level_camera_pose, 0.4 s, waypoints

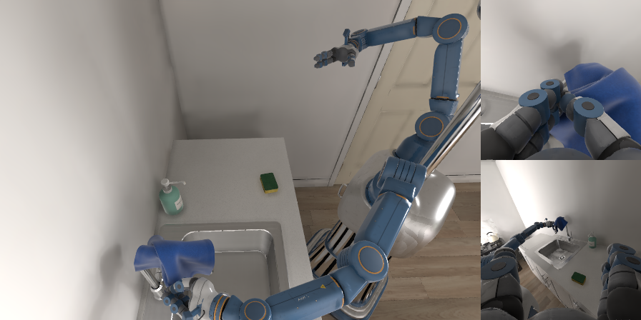R 367 504 980, -66 7 -75, -71 28 65, 115, tips 0 -72 116, 15 70 117, -15 70 117. L -169 712 200, -92 20 33, 12 -67 73, 0, tips 0 4 115, 17 -6 119, -19 -7 118. Camera 1919, 0 74 67, 100 0 0
R592626495434507425429528565115t500500500i500500500m500500500 L458678300408520533512433573000t500500500i500500500m500500500

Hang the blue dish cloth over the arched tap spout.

L458679299408520533512433573029t500523501i498481500m504481499
